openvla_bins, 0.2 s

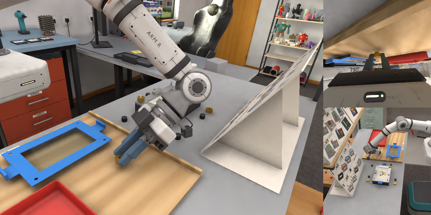R -89 109 493, -72 70 -2, 46 45 -77, 22. Base. Camera 369, 6 -88 -47

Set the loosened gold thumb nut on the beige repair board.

128 131 130 128 126 127 31 128 128 128
